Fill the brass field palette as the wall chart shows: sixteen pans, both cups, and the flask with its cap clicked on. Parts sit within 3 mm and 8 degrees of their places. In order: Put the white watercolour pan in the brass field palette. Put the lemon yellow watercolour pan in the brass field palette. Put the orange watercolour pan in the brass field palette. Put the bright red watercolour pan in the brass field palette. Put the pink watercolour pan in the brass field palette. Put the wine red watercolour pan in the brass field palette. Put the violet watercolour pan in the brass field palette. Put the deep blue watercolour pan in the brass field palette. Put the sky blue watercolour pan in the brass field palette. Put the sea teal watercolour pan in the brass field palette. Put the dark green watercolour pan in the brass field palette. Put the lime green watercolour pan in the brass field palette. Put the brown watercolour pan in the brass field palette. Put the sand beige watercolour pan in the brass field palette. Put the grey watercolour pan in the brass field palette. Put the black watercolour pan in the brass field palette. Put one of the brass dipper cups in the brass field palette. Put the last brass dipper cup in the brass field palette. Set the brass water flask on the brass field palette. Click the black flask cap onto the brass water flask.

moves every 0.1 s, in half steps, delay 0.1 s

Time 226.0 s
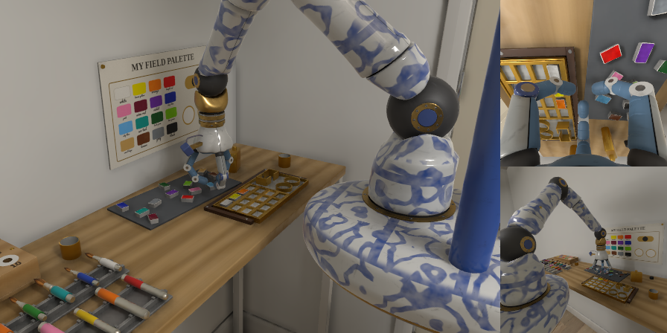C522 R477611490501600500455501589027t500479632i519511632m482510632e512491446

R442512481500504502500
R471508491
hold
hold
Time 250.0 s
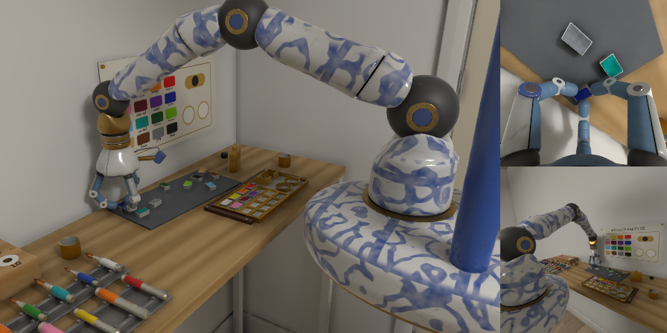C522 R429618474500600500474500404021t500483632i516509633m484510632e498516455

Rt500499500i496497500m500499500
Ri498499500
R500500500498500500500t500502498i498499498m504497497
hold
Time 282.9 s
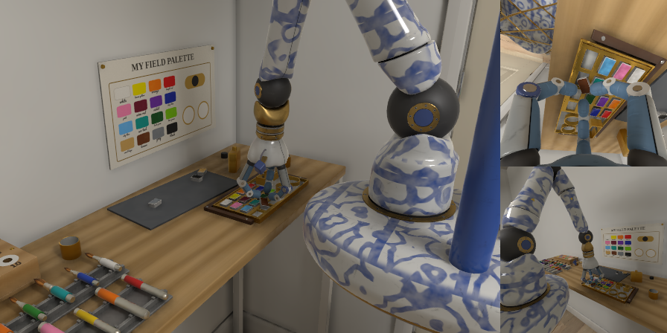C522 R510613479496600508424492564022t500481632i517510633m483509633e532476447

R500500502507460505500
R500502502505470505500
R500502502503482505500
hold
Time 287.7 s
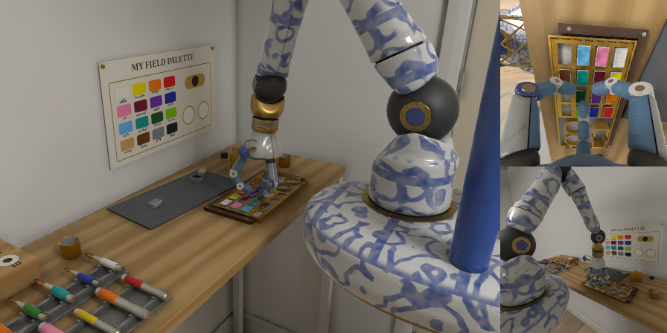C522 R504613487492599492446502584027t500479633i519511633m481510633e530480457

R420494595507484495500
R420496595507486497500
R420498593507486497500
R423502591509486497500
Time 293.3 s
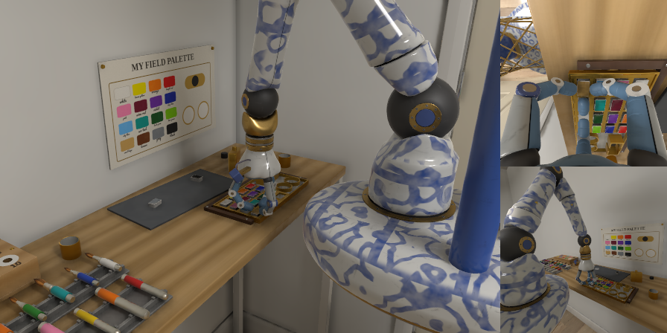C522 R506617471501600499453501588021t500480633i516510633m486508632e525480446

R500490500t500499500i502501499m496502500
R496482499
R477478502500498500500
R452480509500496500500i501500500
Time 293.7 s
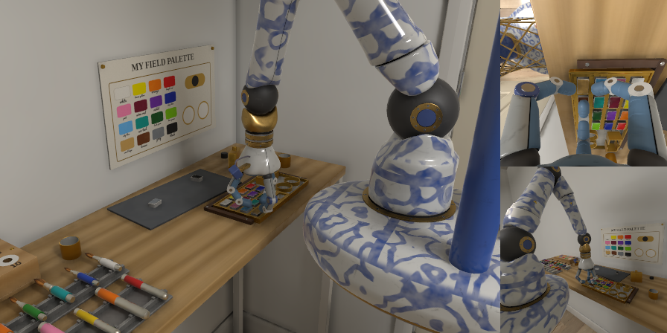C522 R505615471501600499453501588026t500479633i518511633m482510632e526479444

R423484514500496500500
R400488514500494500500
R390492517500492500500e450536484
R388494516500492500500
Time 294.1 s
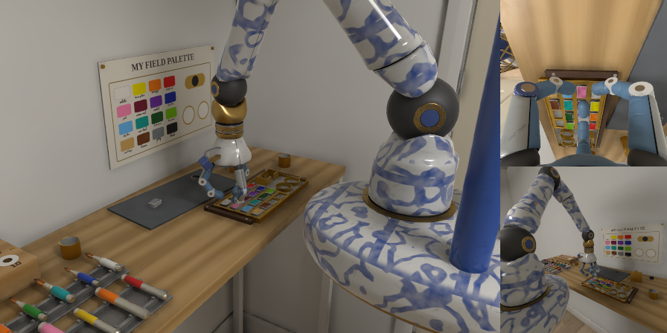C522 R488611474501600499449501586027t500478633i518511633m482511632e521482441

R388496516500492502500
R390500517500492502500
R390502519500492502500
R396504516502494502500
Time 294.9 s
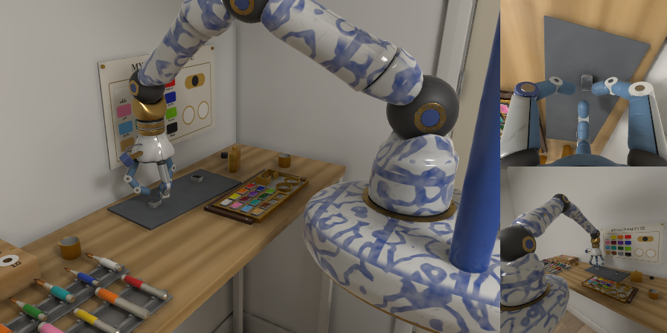C522 R447613480502600499441501581027t500478633i519511633m482511632e501503442

R500500500
hold
R500502500
R502510500500500502500
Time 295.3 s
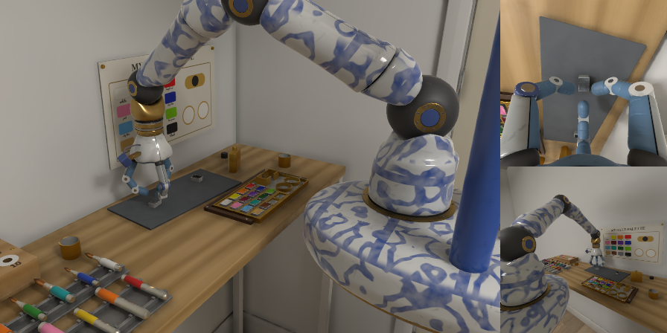C522 R446613480501600499441501581027t500478633i518511633m482511632e501504442

R502522500
R500522500
R500516502
R502510500
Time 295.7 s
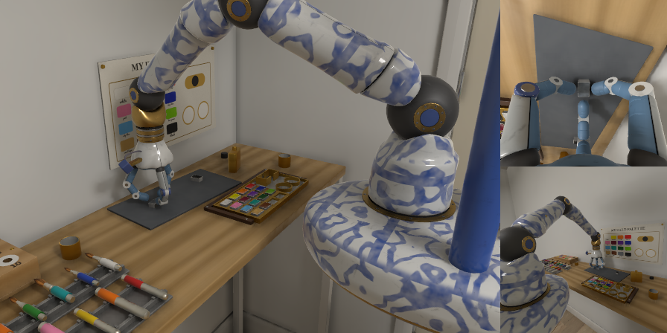C522 R446617480500600499441501581027t500478633i518511633m482511632e500506443

hold
R500502500
Rt500503500i498498500m502499500
Rt500505500i496497500m504498500
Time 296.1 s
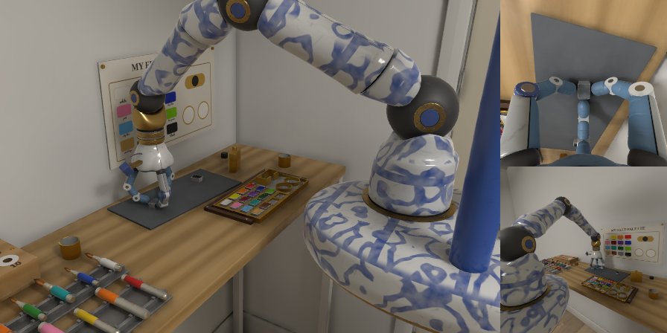C522 R447618480500600499441501581027t500478633i518511633m482511632e499507443

Rt500505500
Rt500504500i495498500m504497500
Rt500499500i500500499m504497500
Rt500500499i498499499m501499500
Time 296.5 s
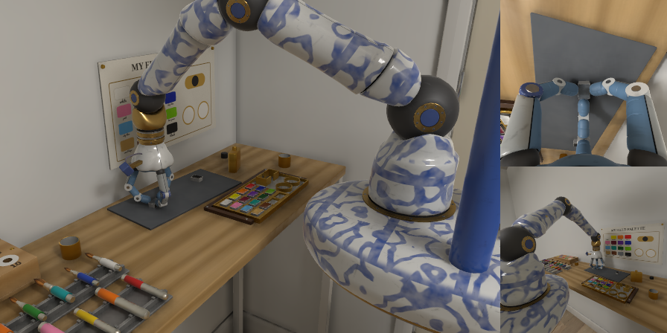C522 R447618480500600499441501581019t500483634i516510634m485509633e499507443

R500498500t500502498i497497497m502499498
R500486500i497498498
R504474501i496497498m502499498
R524474502m501499499
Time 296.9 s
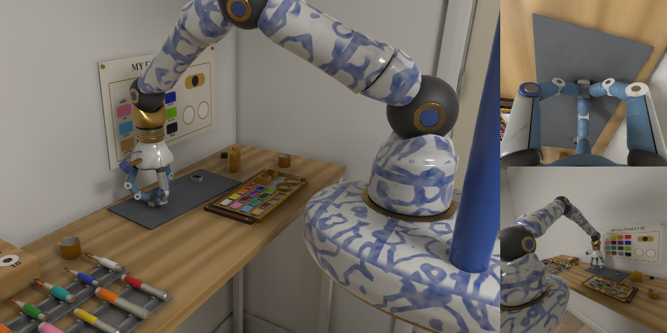C522 R447616481500600499441501581018t500482633i515509633m487507632e500506443

R548478504500502500500
R576482508500504500500
R596486509500506500500e541446496
R606492509500506500500
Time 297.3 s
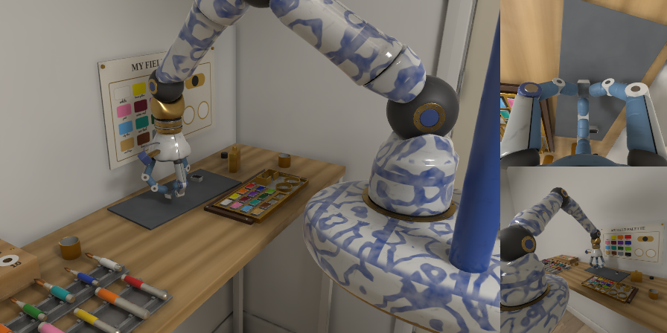C522 R459612482500600499443500582018t500482633i515509633m487507632e505498443

R608494509500506498500
R608496511500506498500
R606498509500506498500
R608498509500506498500
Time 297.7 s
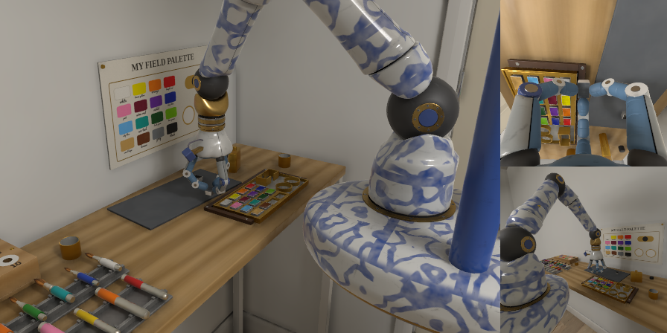C522 R482611483499600500446500584018t500482633i515509633m487507632e516487444

R606500511500506498500
R606502511498506498500
R598504508498504498500
R580508507500504500500
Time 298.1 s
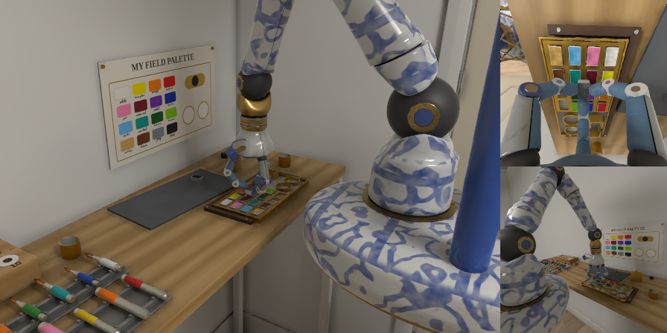C522 R505611485499600499450500587018t500482633i515509633m487507632e526480449

R558510505t500503498m501500500
R532508503500502498500
hold
hold
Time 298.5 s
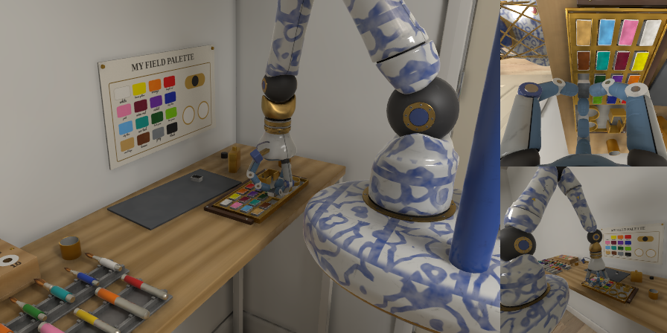C522 R516613486499600500452500588018t500482633i515510633m487507632e532477453

hold
R498514500498498498500
R498528498498496498500t500502499i498497498
R498524500t500501500i499499500
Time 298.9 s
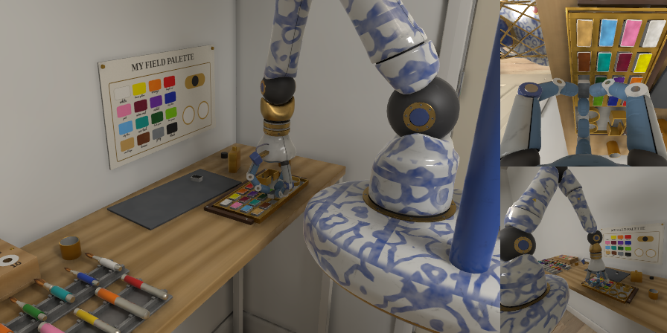C522 R515615486501600499451501587018t500482633i515510633m487508632e530478453

R500512500t500499500i501500500m499500500
R500504500t500498500i501501500m498501500
Rt500497500i502501500
Rt500498500m497502500
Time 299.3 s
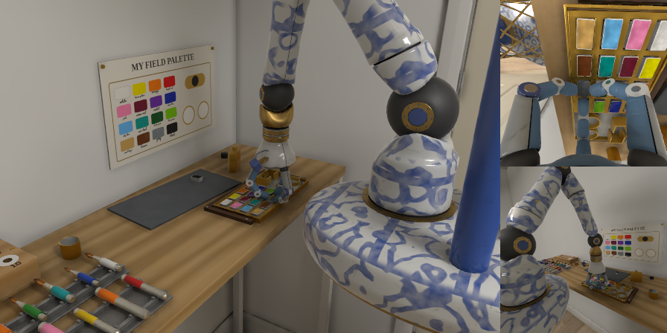C522 R515617486501600499450501587020t500481633i515510633m486508632e528480456

R500498500i502501500m497502501
R500490500t500499500i502501500
R498482502m498501500
R482478511500504500500
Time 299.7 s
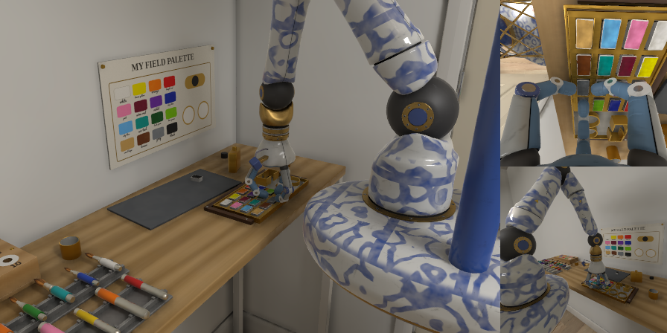C522 R515616486501600499450501587025t500479633i517511633m483510633e529480455

R459480526500512500500i501500500m499501500
R433484540500518500500
R415488551500522500500i500499499
R408492556500524500500e444542497
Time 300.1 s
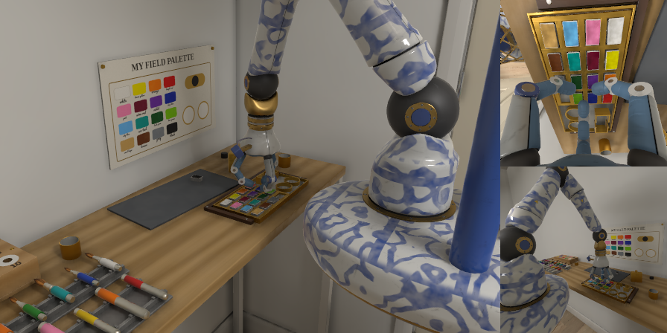C522 R504612492500600499459501591026t500479633i518511633m482510632e526481453

R406494558500526500500
R406496556502526500500
R408500556502526500500
R408502556502524502500
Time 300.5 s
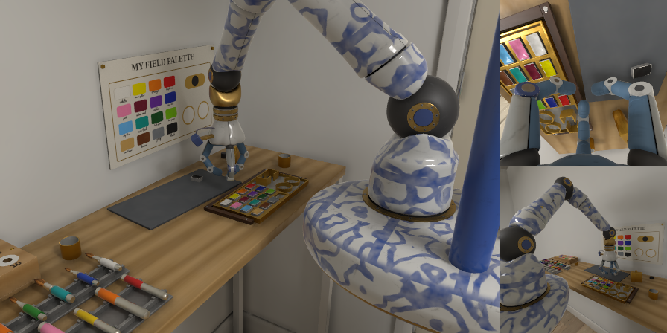C522 R484611505501600499477501597026t500479633i518511632m482511633e514491453

R412504555502522502500
R431508542500518502500
R449512530500514502500
R473508516502508502500
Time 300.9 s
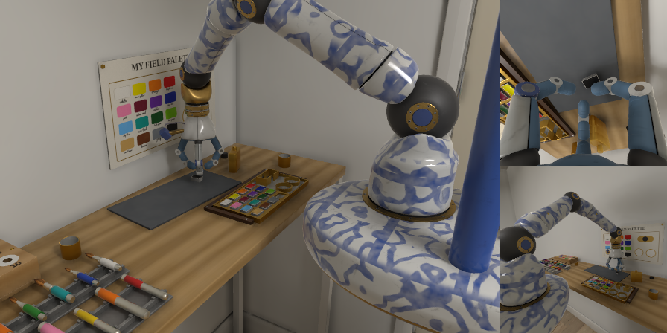C522 R467612515502600498492502600026t500479633i518510632m482511633e505505458

R493502505
hold
hold
R500512500
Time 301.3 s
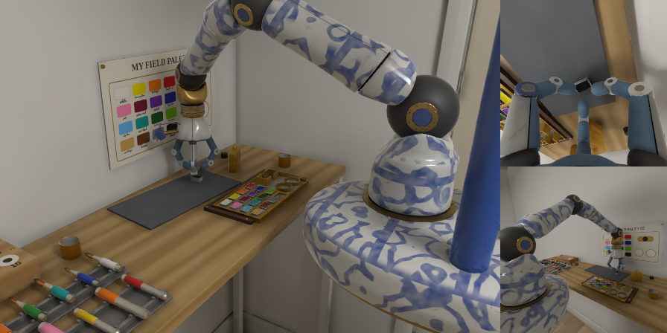C522 R465613517501600499494501600026t500479633i518510632m482511633e504508460

R500522500502500502500
R500524500
R500518500
hold
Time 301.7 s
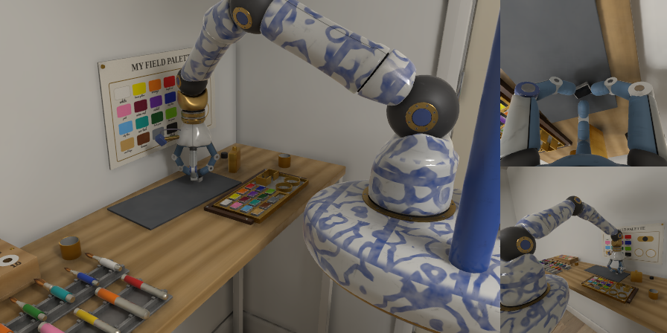C522 R465617516500600500494500600026t500479633i518510632m482511633e503509460

R500502502t500503499i498499500m502499500
Rt500506499i496498500m504497500
Rt500505500
R500500500t500504500i496498500m504497500
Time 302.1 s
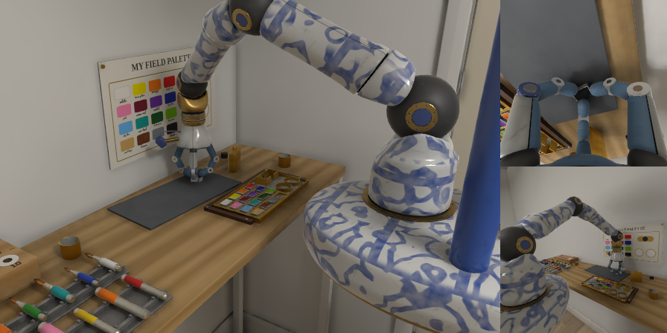C522 R465618517500600500494500600021t500482632i516509632m484509633e503510461

Rt500499500i496497501m500500499
Ri496497500m500500499
Rt500502498i499499498m503498498
Rt500503498i499499498m504497498
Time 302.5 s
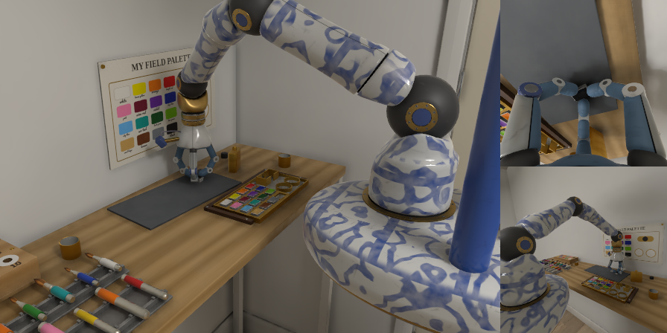C522 R465618517500600500494500600017t500482633i512507633m484509632e503510461

hold
hold
R500498500
R500486500
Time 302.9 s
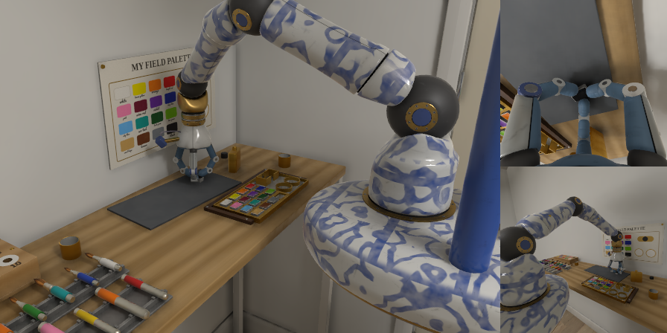C522 R465618517500600500494500600017t500482633i512506631m485510633e503510461

R504474499500498500500t500503499
R517474493500488500500
R533480485498474500500
R550484478498460500500
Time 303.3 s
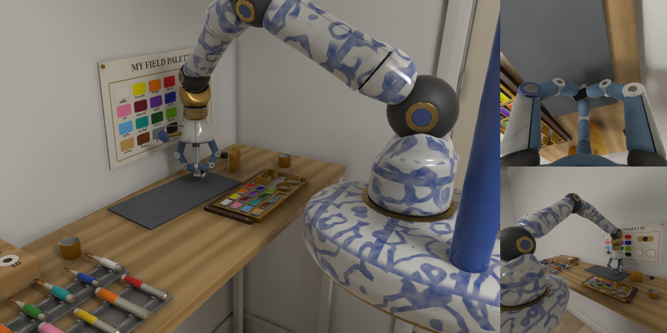C522 R467613516500600500488500599017t500482633i512506631m485510633e504506460

R566488470500450500500
R572492467500444498500
R570494467500442498500e537454494
R570496469498442498500e541458496
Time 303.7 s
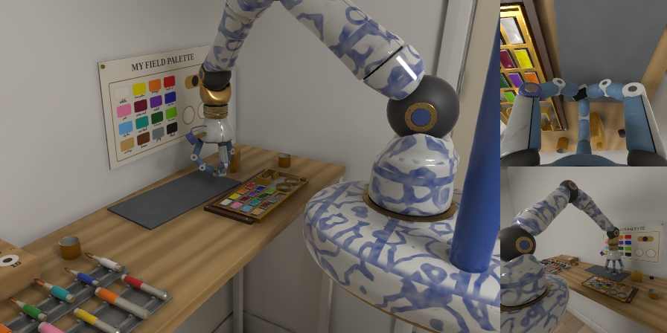C522 R481611509500600500452500588017t500482633i512506631m485510633e512495459

R572496467498442498500e544460501
R570498467498444500500e546462503
R570498467498444500500
R572500469500444498500
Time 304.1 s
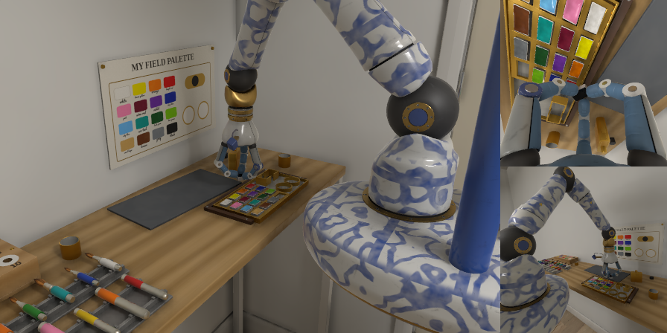C522 R497611502499600499420500560017t500482633i512506631m485510633e522486458

R572502469500444498500
R570504467498444500500
R566504470498446500500
R552506476500456498500
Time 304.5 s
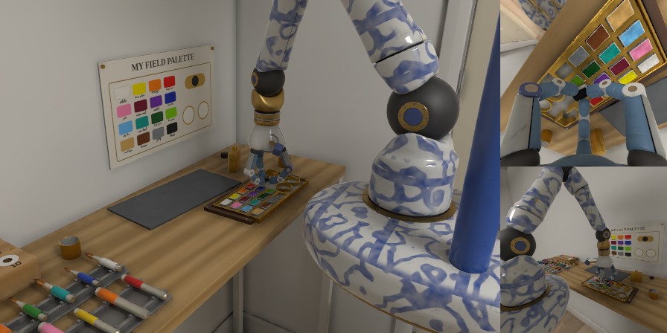C522 R512611495500600499402500521017t500482633i512506631m485510633e533479460

R537508482500470498500
R520506489498484500500
hold
hold
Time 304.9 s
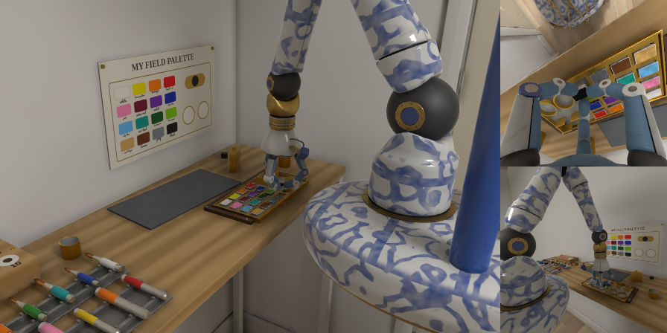C522 R519613491500600499400500502017t500482633i512506631m485510633e538477461

R500500500500500498500
Ri499501500m503496498
hold
R500502500500502500500
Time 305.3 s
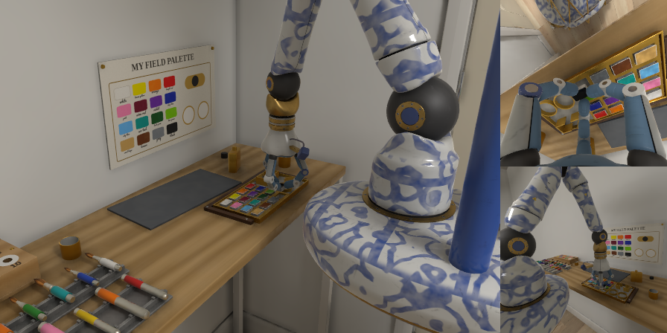C522 R519613491501600499400501502017t500482633i512507631m485510633e538477461

R500514500500504500500
R498526500502508500500t500502499i500499500m502497499
R498524500t500501500m501499500
R500514498t500499500i501500500m499500500
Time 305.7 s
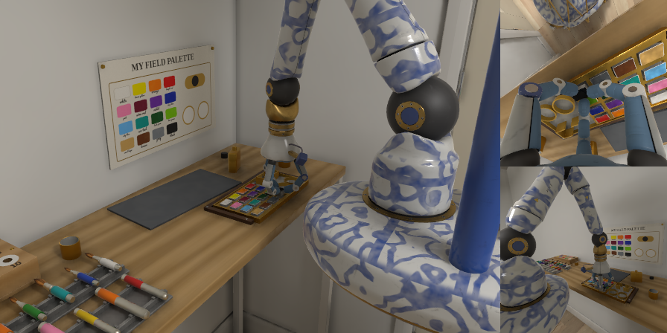C522 R519616491501600500400501505017t500482633i512507632m485510633e536479463

Rt500498500i501501500m499501500
Rt500497500i502502500m498501500
Ri504503501m498501500
R500498502i504502501
